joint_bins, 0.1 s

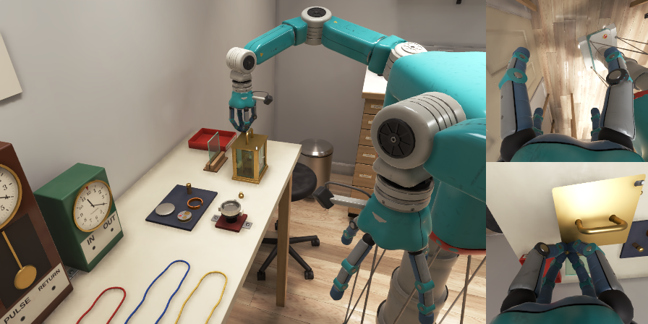R joints 93 70 -95 94 -75 76 -159, 494 -338 141, 0 0 -100, 95 31 1, 5, tips 0 -9 123, 9 0 123, 0 10 122, -9 0 123. L joints 81 98 -61 135 -67 91 -9, 299 341 234, 0 0 -100, 40 -91 0, 126, tips 0 73 123, 73 0 123, 0 -73 123, -73 0 123. Torso joints 506. Base. Camera 473 663 604, 2 -86 -51, -100 -1 -3

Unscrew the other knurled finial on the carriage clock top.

128 129 128 129 128 127 138 0 128 124 131 134 128 132 128 134 132 122 128 132 128 128 128 128 128 128 128 255 128 128 128 128 128 128 128 128 128 128 128 128 128 128 128 128
